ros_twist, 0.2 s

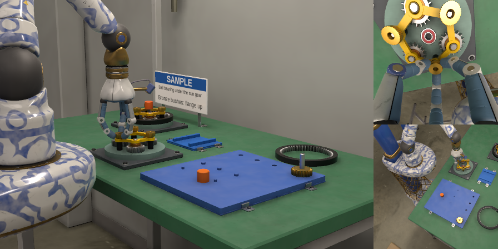R 397 156 893, 0 1 -100, -77 -64 -1, 20, tips 0 -19 146, 17 8 146, -14 10 146. Base. Camera -350 -1003 1223, 63 74 -22, 76 -65 0

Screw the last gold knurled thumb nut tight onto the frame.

twist: {linear: {x: 0.000, y: 0.000, z: 0.000}, angular: {x: 0.00, y: 0.00, z: -0.51}}
gripper: {position: 0.005}
thumb: {thumb_x: 0.000, thumb_y: 0.008, thumb_z: -0.005}
index: {index_x: -0.008, index_y: -0.001, index_z: -0.007}
middle: {middle_x: 0.004, middle_y: -0.009, middle_z: -0.005}
cmd_vel: {linear: {x: 0.000, y: 0.000}, angular: {z: 0.00}}
